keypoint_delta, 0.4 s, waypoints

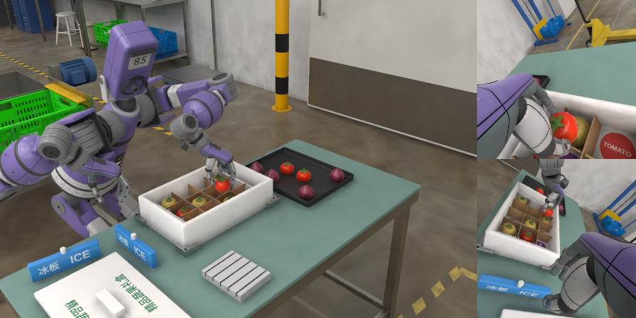R -374 673 1110, 0 100 0, 91 0 42, 32, tips 15 23 124, 21 70 126, 4 70 126, -13 70 122. L -80 777 1352, 3 100 -7, -100 3 -3, 25, tips 15 -19 124, 15 -73 125, 6 -45 63, -10 -43 55. Base. Camera 905, -2 46 89, 100 4 0

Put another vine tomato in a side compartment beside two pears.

R500500500496499498504499502t500500500i500500500m500500500r500500500 L471514447516499498486500497t501489498i501511498m500501501r500500500 B500500500
